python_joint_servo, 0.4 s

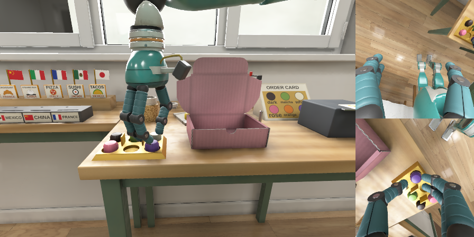R joints 112 58 -81 109 92 -82 -50, 479 -110 46, -1 0 -100, -58 82 0, 28, tips 0 -23 145, 12 22 147, -12 22 147. L joints 122 80 -63 116 -66 103 -22, 431 211 243, 0 0 -100, 0 -100 0, 126, tips 0 75 145, 12 -74 147, -12 -74 147. Torso joints 363. Base. Head -23 18. Camera 178 -37 169, 88 -37 -30, -39 -92 0
right.servo_j([1.956, 1.020, -1.420, 1.902, 1.609, -1.426, -0.871])
right.gripper.move(0.028)
right.move_thumb(0.000, -0.023, 0.145)
right.move_index(0.012, 0.022, 0.147)
right.move_middle(-0.012, 0.022, 0.147)
left.servo_j([2.131, 1.399, -1.091, 2.021, -1.160, 1.800, -0.386])
left.gripper.move(0.126)
left.move_thumb(0.000, 0.075, 0.145)
left.move_index(0.012, -0.074, 0.147)
left.move_middle(-0.012, -0.074, 0.147)
torso.move(0.363)
base.move(0.000, 0.000, 0.000)
head.move(-0.404, 0.308)

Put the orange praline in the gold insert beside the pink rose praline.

right.servo_j([2.012, 1.021, -1.360, 1.629, 1.693, -1.526, -1.131])
right.gripper.move(0.033)
right.move_thumb(0.000, -0.026, 0.145)
right.move_index(0.012, 0.025, 0.147)
right.move_middle(-0.012, 0.025, 0.146)
